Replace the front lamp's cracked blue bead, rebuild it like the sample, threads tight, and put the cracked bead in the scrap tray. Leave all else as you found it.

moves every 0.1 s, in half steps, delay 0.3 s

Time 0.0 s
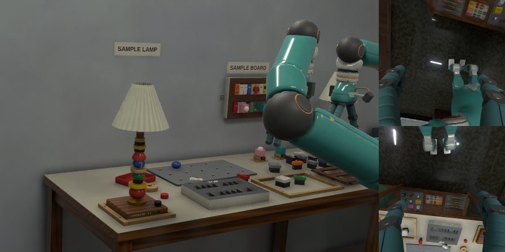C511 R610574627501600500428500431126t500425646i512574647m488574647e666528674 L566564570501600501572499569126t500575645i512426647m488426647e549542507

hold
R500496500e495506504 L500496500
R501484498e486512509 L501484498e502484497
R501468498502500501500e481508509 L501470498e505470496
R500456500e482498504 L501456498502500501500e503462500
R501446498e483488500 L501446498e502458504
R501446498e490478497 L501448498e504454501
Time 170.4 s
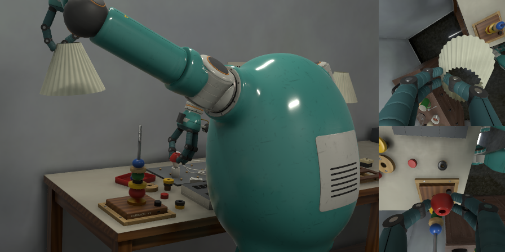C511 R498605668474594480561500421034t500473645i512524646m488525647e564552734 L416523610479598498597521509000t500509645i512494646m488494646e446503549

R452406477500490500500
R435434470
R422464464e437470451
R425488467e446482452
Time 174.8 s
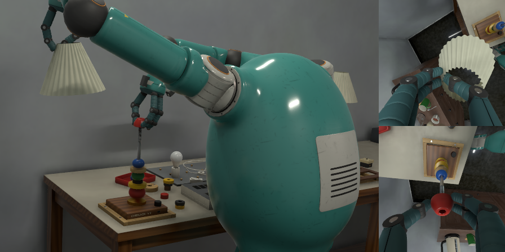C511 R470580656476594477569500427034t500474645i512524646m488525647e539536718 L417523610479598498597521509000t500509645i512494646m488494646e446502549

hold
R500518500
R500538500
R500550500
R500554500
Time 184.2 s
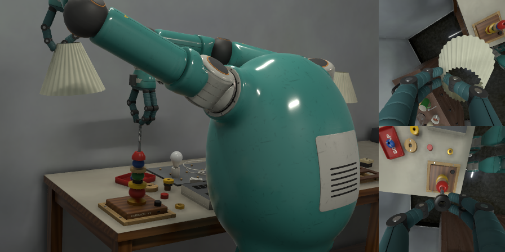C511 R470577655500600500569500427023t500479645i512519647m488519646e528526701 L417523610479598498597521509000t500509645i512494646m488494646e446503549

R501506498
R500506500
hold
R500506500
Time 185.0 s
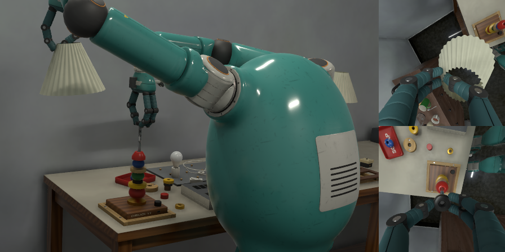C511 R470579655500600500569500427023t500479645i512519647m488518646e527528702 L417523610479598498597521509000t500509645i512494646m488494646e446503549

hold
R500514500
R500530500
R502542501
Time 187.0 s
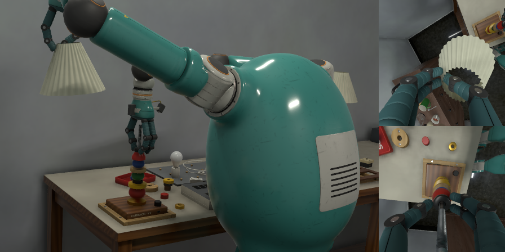C511 R470599655500600500569500427031t500474645i512523647m488522646e527539702 L417523610479598498597521509000t500509645i512494646m488494646e446503549

Rt500499500
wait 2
R502480501e502482501
R505464506e505472506
R522462521
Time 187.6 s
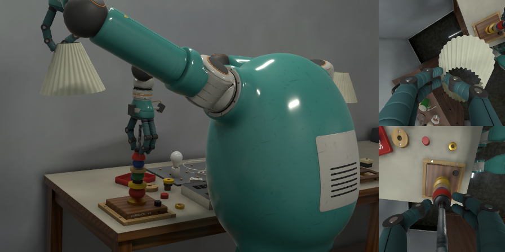C511 R470599655500600500569500427036t500473645i512526647m488525646e527539702 L416523610479598498597521509000t500509645i512494646m488494646e446503549

R540474537
R548490556
R548504563500502500500t500497500i500503500m500504500
R535514551500510500500
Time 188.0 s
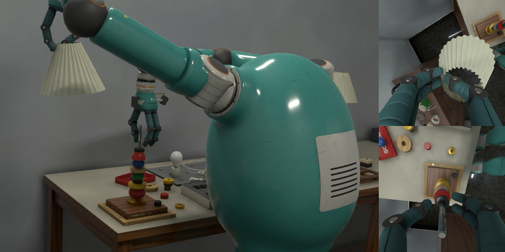C511 R472593657500600500569500428036t500473645i512526647m488525646e529535705 L416523610479598498597521509000t500509645i512494646m488494646e446503549

R520518537500520500500m500503500
R512524534500526497500
R510528540500528497500
R512536551500532500500
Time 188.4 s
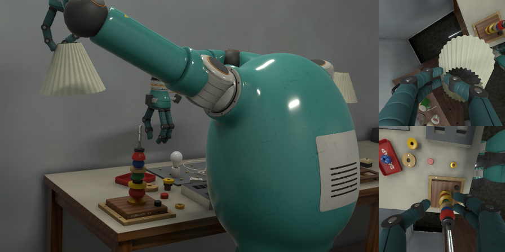C511 R482594669499600500565500424041t500470645i512528647m488528647e538536717 L417523610479598498597521509000t500509645i512494646m488494646e446503549

R515542561500534500500
R517546565500536500500e540518530
R515546564500536500500
R516546562500536500500
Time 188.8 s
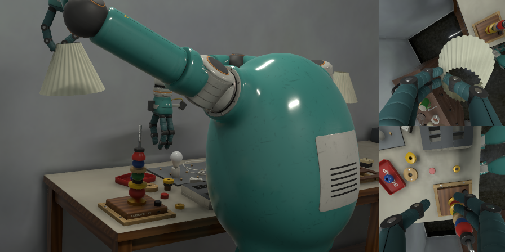C511 R484601679500600500546500411042t500470645i512529647m488529647e544540722 L416523610479598498597521509000t500509645i512494646m488494646e446503549

R516548562500538500500
R517546565500538500500
R516544562500536500500
R513538552502532501500
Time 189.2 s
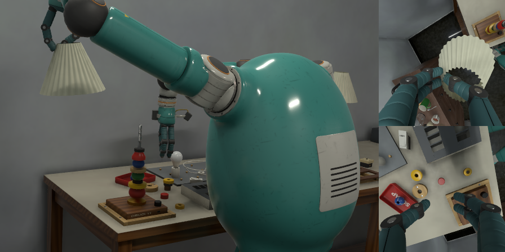C511 R488611693500600500520500402042t500470645i512529647m488529647e552544728 L416523610479598498597521509000t500509645i512494646m488494646e446502549

R511532543502528501500
R507524530500528500500
R506518522500524500500
R505530524500514500500
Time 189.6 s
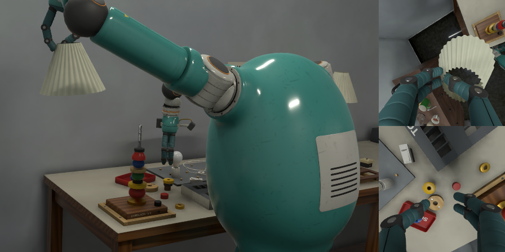C511 R491620705500600500495500400042t500470645i512529647m488529647e559549732 L417523610479598498597521509000t500509645i512494646m488494646e446502549

R505544526
R504546518
R503540510
R500524503
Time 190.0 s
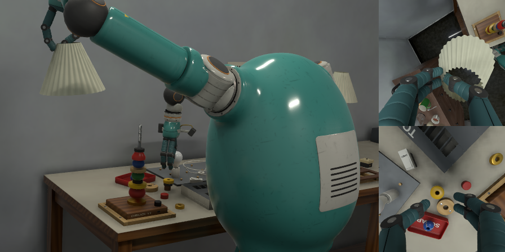C511 R493626711500600500480500402042t500470645i512529647m488529647e562552733 L417523610479598498597521509000t500509645i512494646m488494646e446502549

hold
hold
hold
R500512503
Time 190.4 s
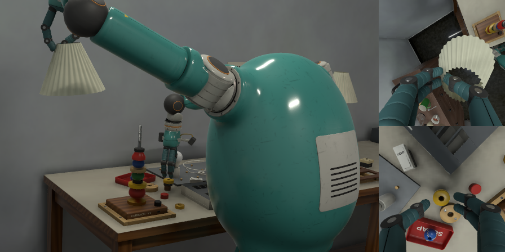C511 R493633713500600500481500402042t500470645i512529647m488529647e563557732 L416523610479598498597521509000t500509645i512494646m488494646e446502549

R499524504e498506499
R499528502
R500522500
R500518500
R500516500
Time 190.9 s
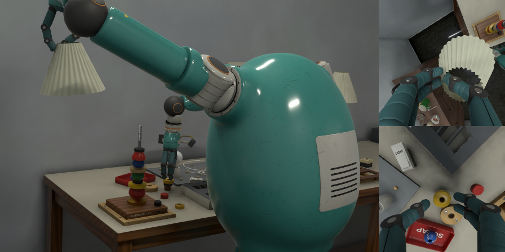C511 R493635713500600500481500402042t500470645i512529647m488529647e563558732 L417523610479598498597521509000t500509645i512494646m488494646e446502549

hold
hold
Rt500504500i500495500m500496500
R500500500t500505500i500494500m500495500
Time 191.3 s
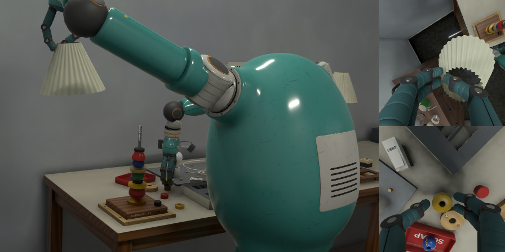C511 R493640713500600500481500402042t500470645i512529647m488529647e562560731 L417523610479598498597521509000t500509645i512494646m488494646e446502549

Rt500505500m500495500
Rt500505500i500494500m500495500
Rt500505500i500494500m500495500
Rt500499500i500494500m500500499
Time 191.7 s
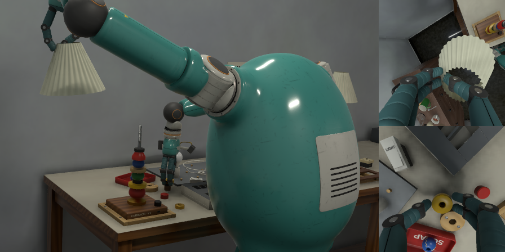C511 R493640713500600500481500402035t500473645i512525647m488526647e562560731 L417523610479598498597521509000t500509645i512494646m488494646e446502549

Rt500503499i500498499m500498499
Rt500506498i500496498m500496499
Rt500510497i500496498m500494499
Rt500508498m500495499
Rt500507498
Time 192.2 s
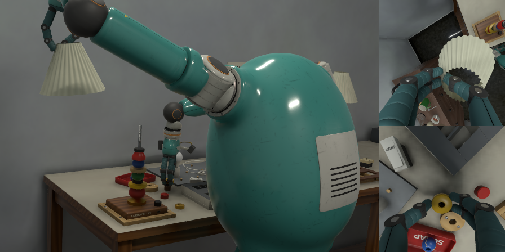C511 R493640713500600500481500402031t500474646i512521647m488524646e562560731 L417523610479598498597521509000t500509645i512494646m488494646e446502549

hold
hold
R500490500
R500476500i500495498
R500456500t500507498m500494499
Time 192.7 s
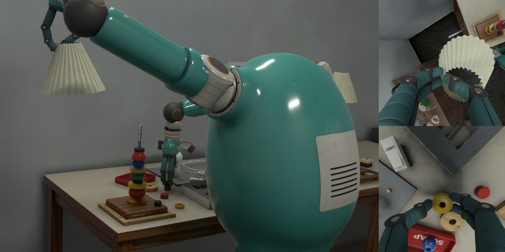C511 R493640713500600500481500402030t500476645i512521647m488524646e562560731 L417523610479598498597521509000t500509645i512494646m488494646e446502549

R500442497
R497432490
R495432484t500508498i500494499
R491446481500490500500
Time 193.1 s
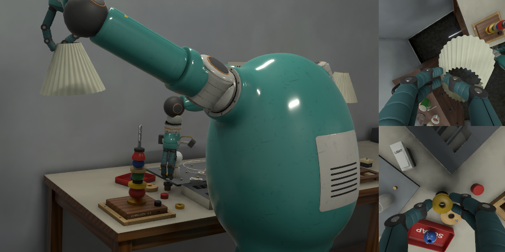C511 R493633713500600500481500402029t500476645i512521646m488524647e563558732 L416523610479598498597521509000t500509645i512494646m488494646e446502549

R493462480500478500500m500494498
R490458470500472500500i500494498
R484446461500468500500m500493498e474464491
R480434453500466500500
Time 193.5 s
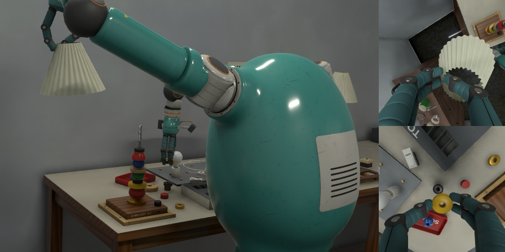C511 R492620710500600500486500401029t500476645i512521647m488524647e562551733 L416523610479598498597521509000t500509645i512494646m488494646e446502549

R479430447501464498500t500509497i500494498
R481428446500462500500
R479426445498462499500
R479426447498464499500
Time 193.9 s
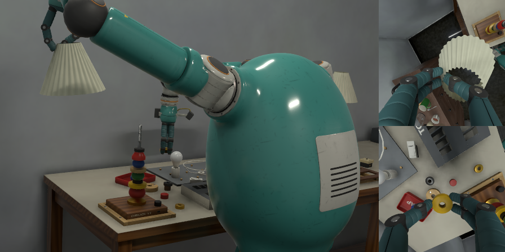C511 R488608701500600500510500401029t500476645i512521646m488523646e557544731 L416523610479598498597521509000t500509645i512494646m488494646e446503549

R478426446500462500500
R479430447500462500500
R481432449500464500500
R484442458500466500500
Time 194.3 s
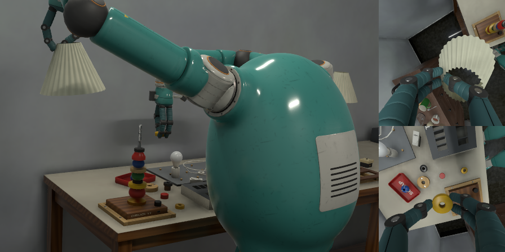C511 R484594691500600500534500406029t500476645i512521646m488523646e550536726 L417523610479598498597521509000t500509645i512494646m488494646e446503549

R486456465500468500500
R485464464500476500500e476472472
R482466454500484500500
R475470437
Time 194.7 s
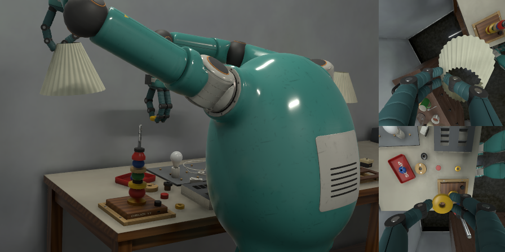C511 R480579680500600500559500419029t500476645i512521646m488523646e542529720 L416523610479598498597521509000t500509645i512494646m488494646e446503549

R470478420500498500500
R468490422
R473500435
R484518461
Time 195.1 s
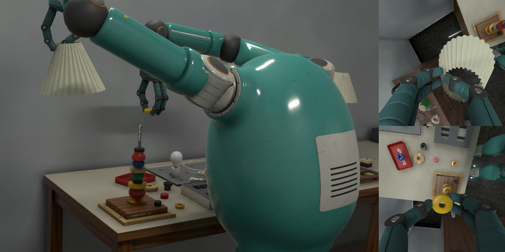C511 R476572670500600499569500427029t500476645i512521646m488523646e536524712 L417523610479598498597521509000t500509645i512494646m488494646e446503549

R493534482
R498534496
R500522500
R500510500
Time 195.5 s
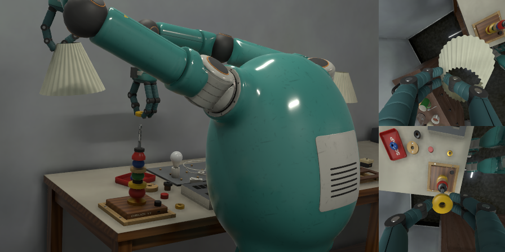C511 R470573656500600500569500428029t500476645i512521646m488523646e528523701 L416523610479598498597521509000t500509645i512494646m488494646e446503549

hold
hold
hold
hold
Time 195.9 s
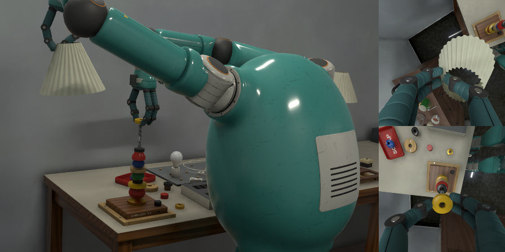C511 R470577655500600500569500428029t500476645i512521646m488523646e528526702 L417523610479598498597521509000t500509645i512494646m488494646e446503549

R500502500
R500504500
R500504500
R500504500
R500506500
R500506500
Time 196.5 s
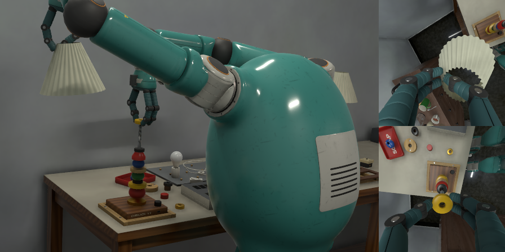C511 R470578655500600500569500427029t500476645i512521646m488523646e528527702 L416523610479598498597521509000t500509645i512494646m488494646e446503549

R500506500
R500506500
R500506500
hold
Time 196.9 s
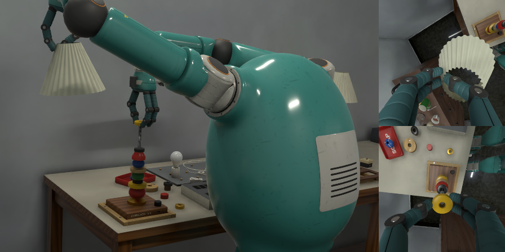C511 R470579655500600500569500427029t500476645i512521646m488523646e528527702 L416523610479598498597521509000t500509645i512494646m488494646e446503549

hold
hold
R500518500e502502501
R500536500
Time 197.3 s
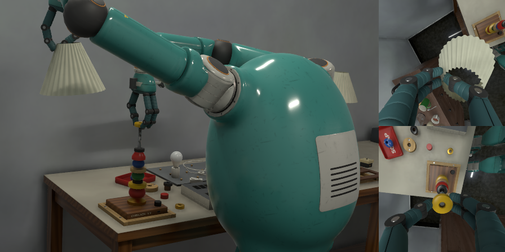C511 R470580655500600500569500428029t500476645i512521646m488523646e528528702 L416523610479598498597521509000t500509645i512494646m488494646e446503549

R500546500
R500550500
R500546500
R499540502
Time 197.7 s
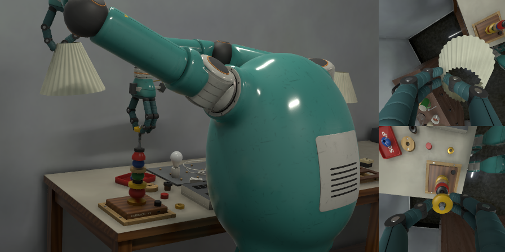C511 R470585655500600500569500428029t500476645i512521646m488523646e528529702 L417523610479598498597521509000t500509645i512494646m488494646e446502549

R500530500
R500522500t500506499i500495499m500494499
Rt500502500i500498500m500498500
R500504500t500499500i500501500m500501500
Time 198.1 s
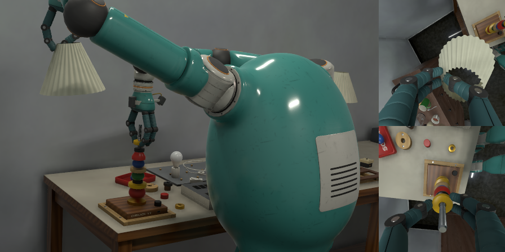C511 R470594655500600500569500428029t500476645i512521646m488523646e527535703 L417523610479598498597521509000t500509645i512494646m488494646e446502549

Rt500498500i500502500m500502500
Rt500497500i500504500m500504500
Rt500496500i500505500m500504500
Ri500506500
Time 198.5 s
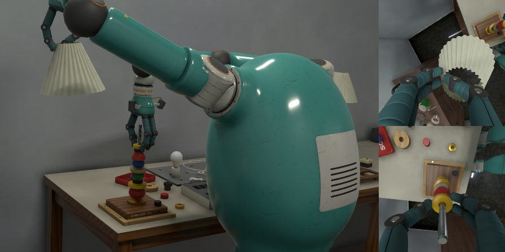C511 R470596655500600500569500428032t500475646i512522647m488524647e527536703 L417523610479598498597521509000t500509645i512494646m488494646e446502549

hold
hold
hold
hold
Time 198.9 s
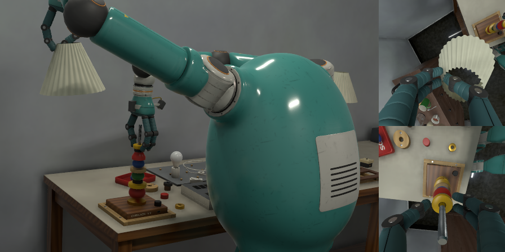C511 R470596655500600500569500428040t500471646i512528647m488528647e527537703 L416523610479598498597521509000t500509645i512494646m488494646e446502549

hold
R500480503
R505462506
R522462521
R540474537
R549492554e544490558
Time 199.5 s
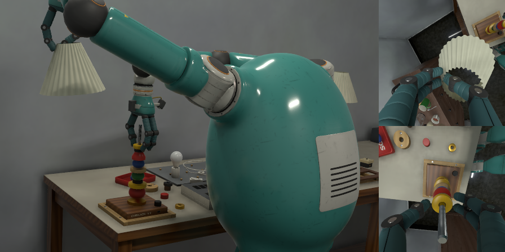C511 R470596655500600500569500428041t500470646i512529647m488529647e528536703 L416523610479598498597521509000t500509645i512494646m488494646e446502549

R549506561500502500500t500503500i500497500m500497500
R533516552500510500500t500504499i500497499m500497499
R517520538501520498500t500502500i500497500m500497500
R511526533501526498500t500504499i500497499m500497499
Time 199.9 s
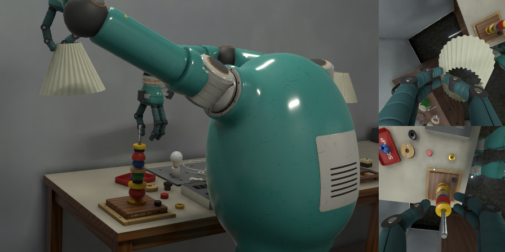C511 R477589663500600500569500428041t500470646i512529647m488529647e534533711 L416523610479598498597521509000t500509645i512494646m488494646e446502549

R511534538500528500500t500500501i500499500m500499500
R512542551500532500500t500499500
R515548561500534500500m500501500
R515552564500536500500t500499500
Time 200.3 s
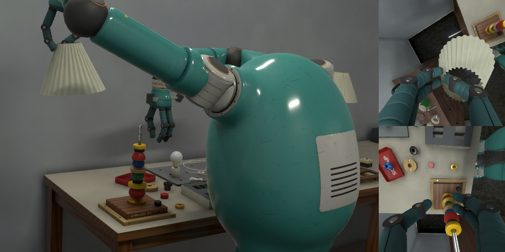C511 R483594672500600500559500419035t500473645i512526646m488526646e541535719 L416523610479598498597521509000t500509645i512494646m488494646e446502549

R515554564500536500500
R514552562500536500500
R515554564500538500500
R515552564500538500500
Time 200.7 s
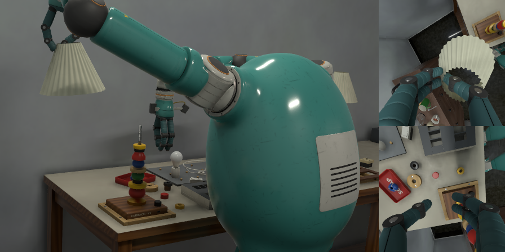C511 R486604685500600500537500407036t500473645i512526646m488526646e548541725 L417523610479598498597521509000t500509645i512494646m488494646e446502549

R515552564499536502500
R512546554499532502500e528516513
R511538546500528500500
R506526532500526500500
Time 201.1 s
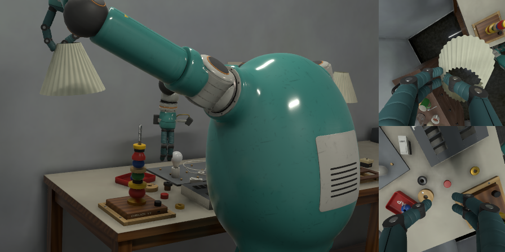C511 R489615698500600500510500400036t500473646i512526646m488526646e556547730 L417523610479598498597521509000t500509645i512494646m488494646e446502549

R506522522500526500500
R505530521500516500500
R505546524
R504550518
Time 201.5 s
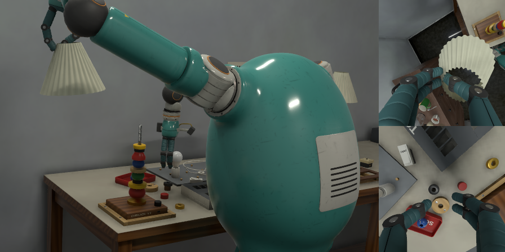C511 R492624708500600500487500401036t500473646i512526646m488526646e561551732 L417523610479598498597521509000t500509645i512494646m488494646e446502549

R503540510
R500522503
hold
hold
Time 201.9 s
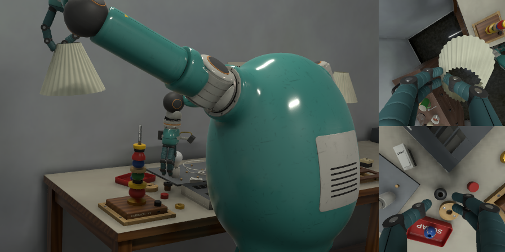C511 R493631713500600499480500402036t500473646i512526646m488526646e562555732 L417523610479598498597521509000t500509645i512494646m488494646e446502549

hold
R499512502
R499524502
R500528500
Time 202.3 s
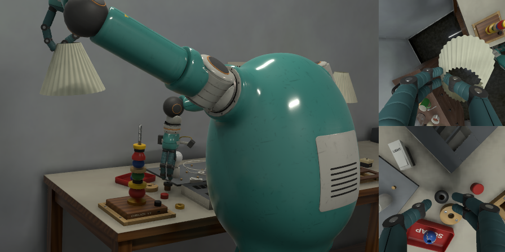C511 R493635713500600500480500402036t500473646i512526646m488526646e562557732 L417523610479598498597521509000t500509645i512494646m488494646e446502549

R500524500
R502520501
R502516501
R500508500
